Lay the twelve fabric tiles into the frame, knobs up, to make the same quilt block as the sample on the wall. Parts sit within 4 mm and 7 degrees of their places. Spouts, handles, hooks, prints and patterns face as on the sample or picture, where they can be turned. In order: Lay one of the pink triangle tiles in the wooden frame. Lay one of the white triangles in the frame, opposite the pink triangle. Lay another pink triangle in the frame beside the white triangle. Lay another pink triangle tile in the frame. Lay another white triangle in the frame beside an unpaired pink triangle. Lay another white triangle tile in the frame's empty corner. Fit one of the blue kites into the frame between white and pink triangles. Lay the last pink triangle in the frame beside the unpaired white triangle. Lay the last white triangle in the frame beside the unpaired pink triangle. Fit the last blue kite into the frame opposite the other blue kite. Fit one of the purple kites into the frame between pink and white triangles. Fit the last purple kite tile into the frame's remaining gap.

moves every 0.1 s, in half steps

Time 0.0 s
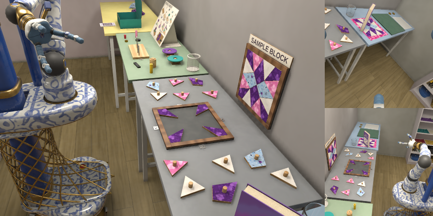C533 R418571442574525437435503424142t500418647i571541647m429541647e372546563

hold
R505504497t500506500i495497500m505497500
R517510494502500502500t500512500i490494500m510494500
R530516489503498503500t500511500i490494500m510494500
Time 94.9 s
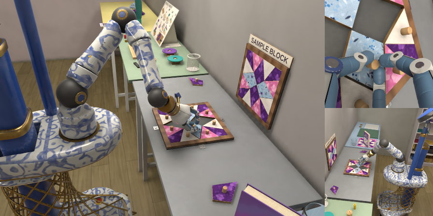C533 R538662467564571531569466436013t500483646i508505643m485509646e464561495

R501460485t500496500i504502501m497502500
R503454470500502500500i506504502m497501500
R506460445500504500500i507504502
R508472420498506500500t500499500i506503502e521494466
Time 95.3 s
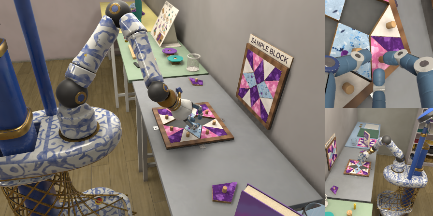C533 R538653460564570530568466435023t500480646i514508645m482510646e461554489

R511486405500510500500t500499500e537508467
R511496397500512500500i502501501
R511500395500512498500
R511500395498514499500
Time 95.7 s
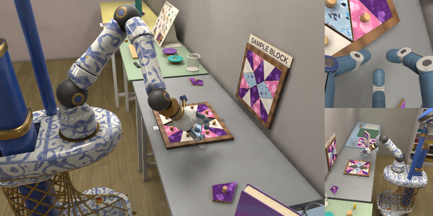C533 R540652438567570525563466430026t500479646i518510646m482510646e471557480

R511500395498514499500e547522454
R511500395500514500500e546526452
R511500397500514500500e541526447
R511498397498512499500e536524444
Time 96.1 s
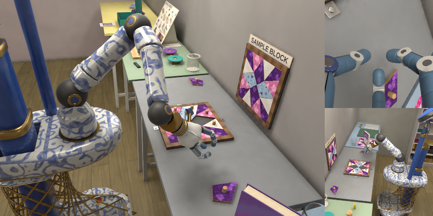C533 R543652414569570518555466424026t500479646i518510646m482510646e481562468

R510498403498512499500e531524446
R510500409500512498500e527524449
R508504420500510498500
R507508433498506499500
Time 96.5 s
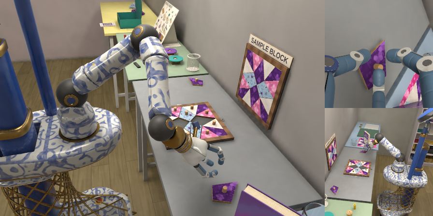C533 R545652394571570512549465420026t500479646i518510646m482510646e487568456

R505516450
R504522464500502500500
R502522481500502500500
R501518494
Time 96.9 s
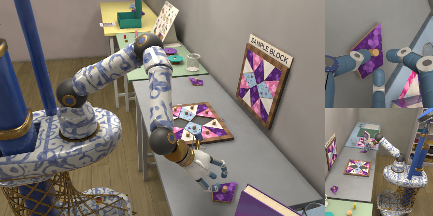C533 R546656386571570511547465419026t500479646i518510646m482510646e490572449

R500512500
hold
hold
hold
hold
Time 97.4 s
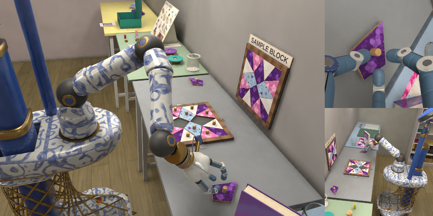C533 R546658386571570510547464419026t500479646i518510646m482510646e491573449

R508506498
R518514496
R522518497
R520520499
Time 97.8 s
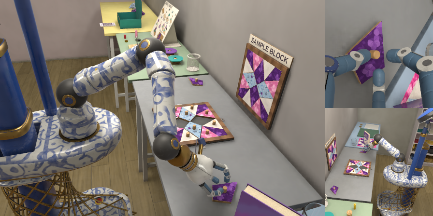C533 R549660385571570511547464419026t500479646i518510646m482510646e492575448

R519518502e513522501
R517514502
R515512503
R511508502
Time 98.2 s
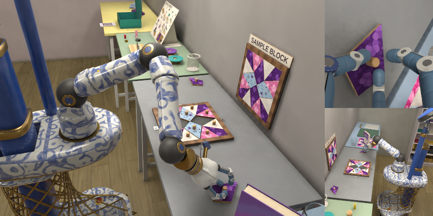C533 R553664385571570511547464419026t500479646i518510646m482510646e494579448

R504504501
hold
hold
Rt500502500i498499500m502499500
Rt500505500i496498500m504498500
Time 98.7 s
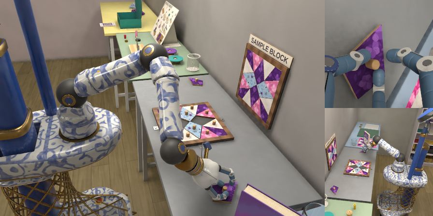C533 R554665386571570510547464419025t500479646i518510646m482510646e494580448

Ri496498500
Rt500505500i496498500m504498500
Rt500501499i498499499m502499499
Rt500504498i494497497m506496497
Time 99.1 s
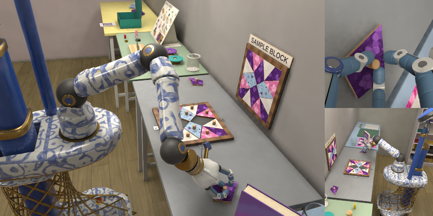C533 R554665386571570510547464419016t500484646i513508646m486509647e494580448

R500498500t500505498i494496497m507496497
R500488500i495497498m505496498
R500474500m504496498
R500458508t500505498m504495497
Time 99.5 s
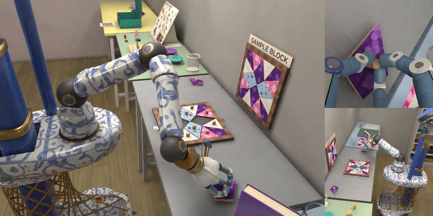C533 R554662385571570510547464419010t500485646i508504644m488509646e494578448

R499448521m504494497
R496450546500504500500e475460551
R494458571500506500500e467458571
R494472592500510500500e458456586
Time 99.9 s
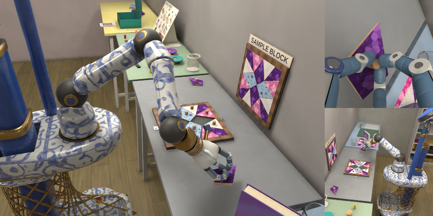C533 R553652395571570508545464418009t500486646i507504643m488509646e488569459

R494488600500514500500e453462591
R494496606500516500500e447468592
R492498607500514500500e442474587
R492500607502514501500e439480582
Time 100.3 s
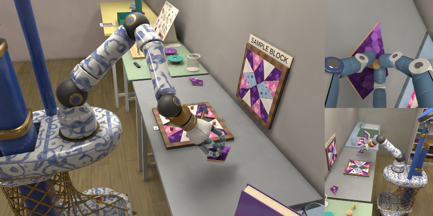C533 R552650418572569500536464414009t500486646i507504643m488509646e476562479

R494500606502516501500
R494500606500516500500i499500500m503493498
R494500606500516500500
R494500606500516500500
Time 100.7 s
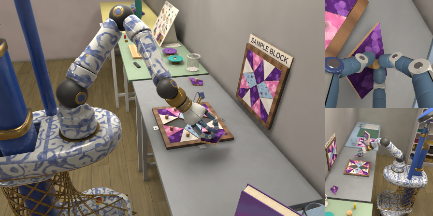C533 R550650441571570492525464410009t500486646i507504643m487508646e461558495

R494500606500516500500
R494500606500514500500
R493500604500514500500
R493504596500512500500
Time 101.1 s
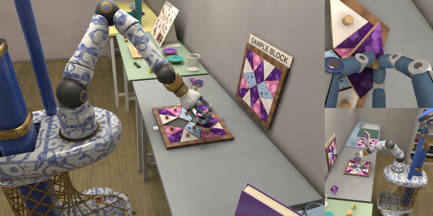C533 R549650464570570483514464408009t500486646i506504643m487508646e447556503

R496508587500508500500
R496516573500506500500m505493497
R497522558
R497528540
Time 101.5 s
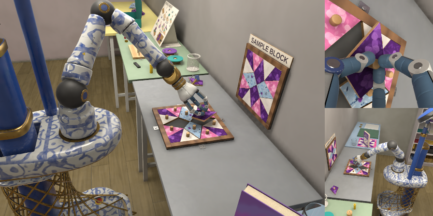C533 R548653480569569480509464407009t500485646i506504643m487508647e443558506

R499532523
R500526510
R500518502
R500510500
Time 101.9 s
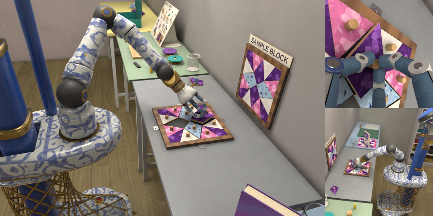C533 R548659483569570480509464407009t500485646i506504643m487508647e443564512

hold
hold
hold
R500500498496508501500
R500500500494514501500
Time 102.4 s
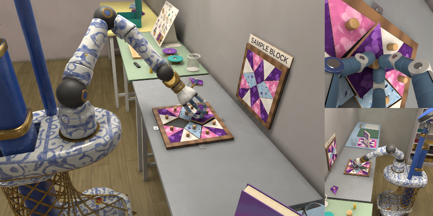C533 R548660483568569478507463408009t500485646i506504643m487508647e444564512

R500502500496510501500
R500506500
R500510500498500500500
R502510500
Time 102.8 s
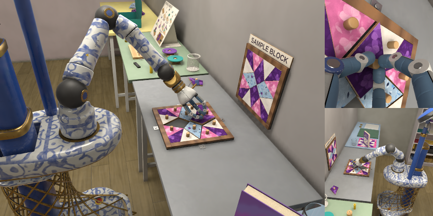C533 R548661483567569473504461408009t500485646i506504643m487508647e445564511

R500508500
R500506498
R500506500
R500504500
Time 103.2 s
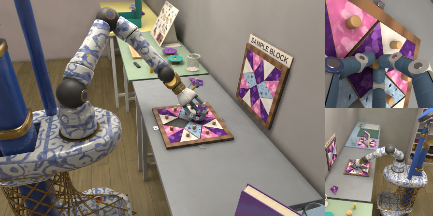C533 R548663483567569473504460408009t500485646i506504643m487508647e445566513

hold
hold
R500502500t500502499m503497498
R502502500t500499500m501500500
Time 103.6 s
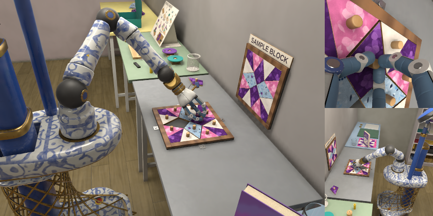C533 R548663483567569473504460408009t500485646i506504643m487508647e445566513

Ri501501500m499500500
R500498500t500498500i502501500m498500500
R500488500t500498500i503502500m498501500
R500476500t500497500m497501500
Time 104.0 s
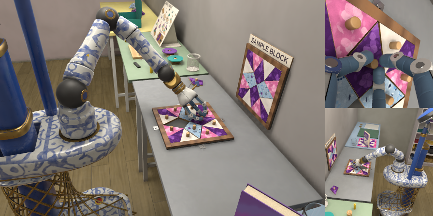C533 R548661483567569473504461408014t500482646i508505643m485509647e445565512

R500462508t500497500i507504502m496502500
R498454525t500497500i508504502
R495460550500496500500i507504502e485468473
R494472573500494500500i505502502
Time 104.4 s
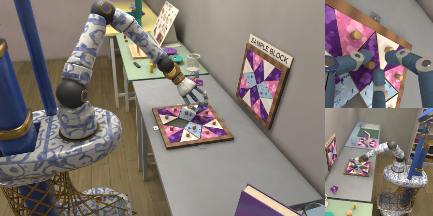C533 R547653491567569474505461408025t500479646i516510645m481511647e443557505

R494484592502490500500i503501501
R493494596502486500500i502501501
R492500598502482500500
R492500600502482500500e491512516
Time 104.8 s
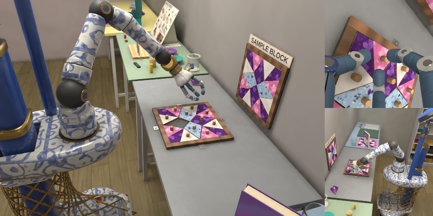C533 R546652513570569483516462409027t500479646i518510647m481511647e442556505

R494500600502482500500
R494500600502482500500
R494498600502482500500
R492498600502480500500
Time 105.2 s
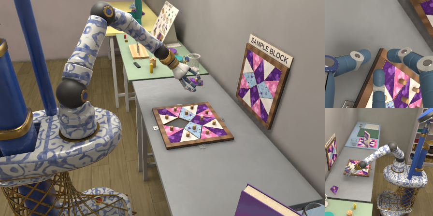C533 R545652536572569493528462412027t500479646i518511647m481511647e442559508

R492500598504480499500e504518518
R494500598504482499500e506522519
R492498600502482500500e512524518
R494498598502482500500e516524515
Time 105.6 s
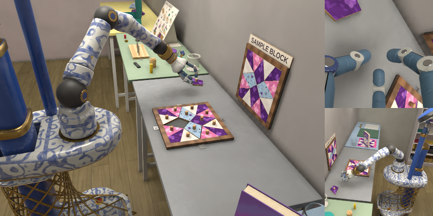C533 R543652559572569503539463416027t500479646i518511647m481511647e444564512

R495498594502482500500e516528517
R497502585502486501500e517532519
R499506574502490501500e519534518
R502510561502494500500
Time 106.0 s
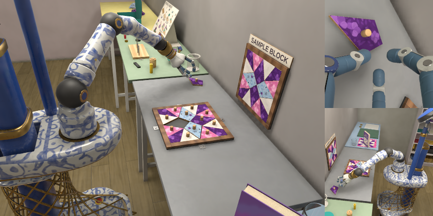C533 R543653577571570510547464419027t500479646i518511647m481511647e448571516

R508518543502496500500
R515524527e526532506
R516522515e523524503
R511516504e513514501
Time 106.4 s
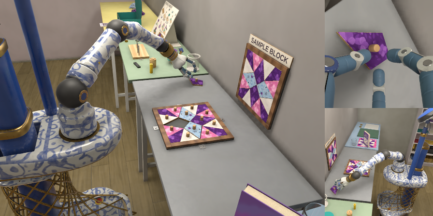C533 R545657582571570511548465420027t500479646i518511647m481511647e453579518

R504508501
hold
hold
hold
hold
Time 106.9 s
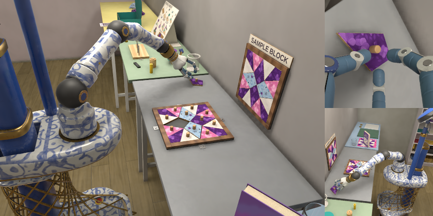C533 R546658582571570512548465420027t500479646i518511647m481511647e454579519

R513510501
R525520502
R530524503
R528524506
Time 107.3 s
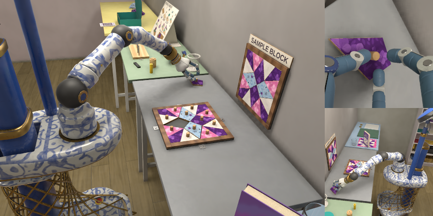C533 R551662583571570511548465420027t500479646i518511647m481511647e457584519

R523520503
R517514502
R509506502
hold
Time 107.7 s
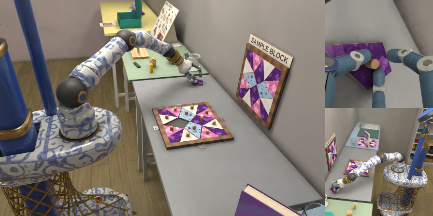C533 R554665584571570511548465420027t500479646i518511647m481511647e461589519

hold
Rt500502501i498499500m503498500
Rt500504501i496497500m505497500
Rt500505500i496497500m505497500
Rt500505500i495497500m505497500
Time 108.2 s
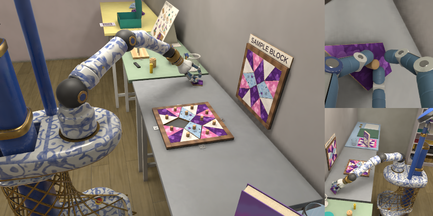C533 R554665584571570512548465420018t500483647i515508647m485508647e461589519

Rt500504498i496498498m505497497
Rt500506497i493497496m508495495
R500496500m507495496
R500486500t500506498i496498498
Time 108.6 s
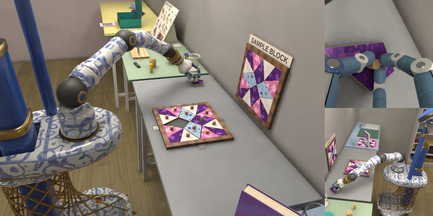C533 R554665584571570512548465420010t500485646i508505643m488509646e461589519

R500472498
R497458488500498500500m505494497
R493448477m505493497
R485448454500492498500
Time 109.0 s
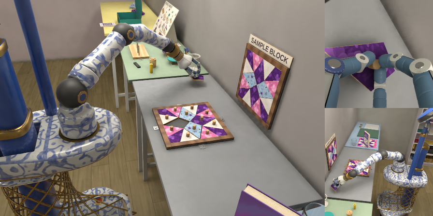C533 R553655580571569513549465420009t500486646i507504643m488509646e459581516

R479456429500486498500e464406459
R473472410500478500500e460406452
R473488402498470500500e463418447
R470498398498466500500e465436455
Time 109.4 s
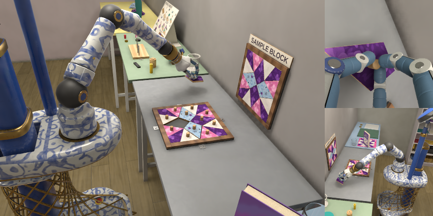C533 R547650561568568527563464431009t500486646i507504643m488509646e451561506

R470502398499464502500e465450465
R468504397499462502500m504492497e474460467
R470506396498462500500e492466459
R474504395500464500500
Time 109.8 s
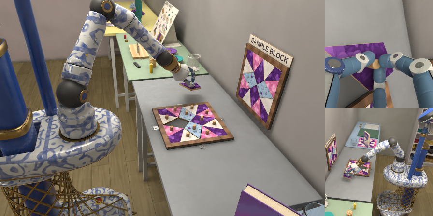C533 R539650539557569545580464452009t500485647i507504643m488508647e444552499

R474502395500464500500
R472502398498462500500
R473502400498462500500
R475502399498462500500
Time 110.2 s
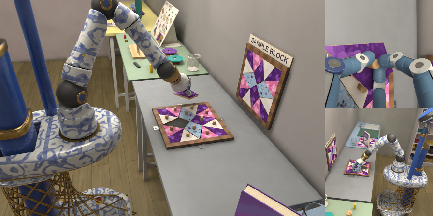C533 R532650517543568559590464476009t500485647i507504643m487508647e449547487

R474502397498462500500
R476502397499462502500
R475502399499464502500
R478504403498470500500
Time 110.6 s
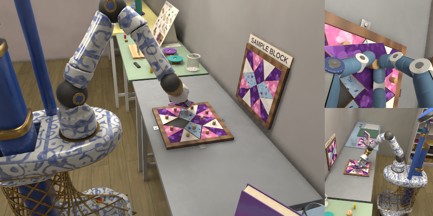C533 R525650495525569568594465501009t500485647i507504643m487508647e458547478

R479508410498478500500e542516476
R482516424498486500500e539518483
R486522438498492500500e535518484
R490528455
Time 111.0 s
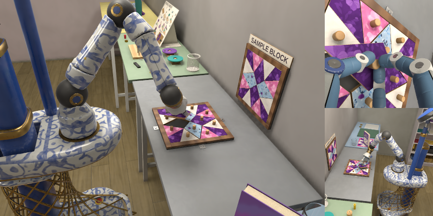C533 R521653480519569570593465509009t500485647i507504643m487508647e466550473

R493532471
R499528486
R501520494
hold
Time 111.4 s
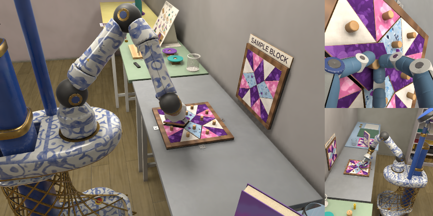C533 R520659477519569570593465509009t500485647i507504643m487508647e471554472

R500502500
hold
hold
R500504500500498502500
R502510500501496504500
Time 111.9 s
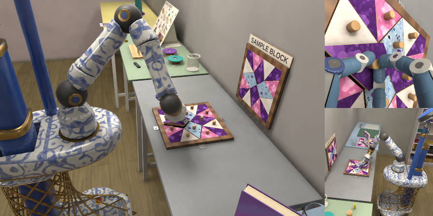C533 R520660477517569570593466510009t500485647i507504643m487508647e471554472

R502512500
R500514500
R500512500
R500508500
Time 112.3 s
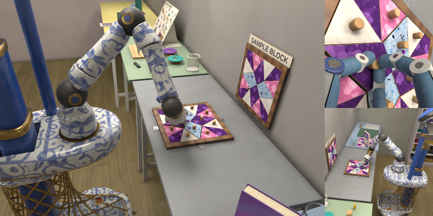C533 R520662477516569571594467511009t500485647i507504643m487508647e474557472

R500504500
R500504498
hold
R500500500
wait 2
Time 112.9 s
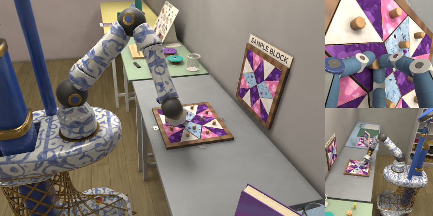C533 R520663477516569571594467511009t500485647i507504643m487508647e475557472

R500500500t500504498m503495498
Rt500501499m501498499
R500500502t500499500m499500500
Rt500499500i501501500m499501500
R500488500t500498500i502501500m498501500
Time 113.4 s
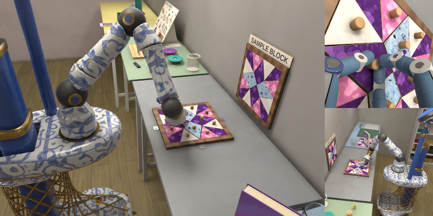C533 R520663478516569570594467511012t500484647i507505643m486509647e475557472

R500474498t500498500i503502500m498501500
R503458493500502500500t500495500i506503501m496502500
R507448486500506500500t500496500i507504503e468474495
R513446476500516500500i507504503
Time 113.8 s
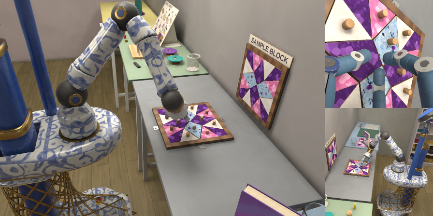C533 R522653475519569570594467507023t500479647i514508645m482511647e469552471

R519450467500526498500i505503502
R523460458500532498500
R526470451500536500500i502501501
R527478449500536500500
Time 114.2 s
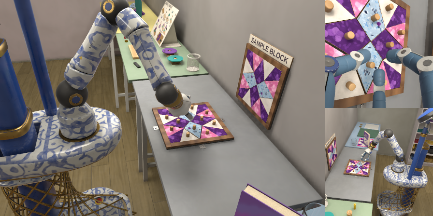C533 R527645465536569562593466484026t500479647i518510646m482511647e462547468

R527482449500536498500e487490495
R529484448498536499500
R528486452498534500500
R525486455498530500500
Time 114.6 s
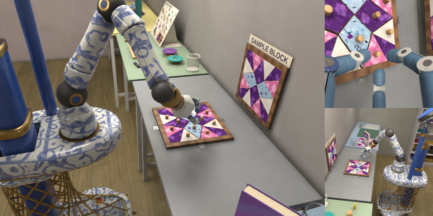C533 R534642454551570550585466461027t500479647i518511647m482511647e459545467

R522488460498526499500
R522490462500522498500
R520490463500518500500
R518492469498512500500
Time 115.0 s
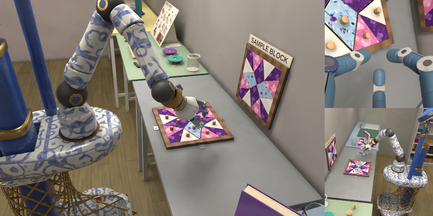C533 R539640445558570542579465449027t500479647i518511647m482511647e459544466

R515492476
R509496486
hold
hold
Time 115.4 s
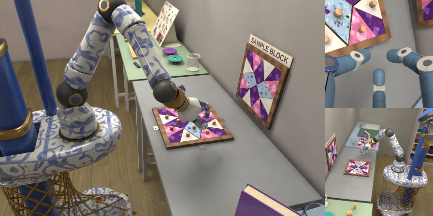C533 R540639443559570540578465448027t500479647i518511647m482511647e460545465

hold
hold
hold
hold
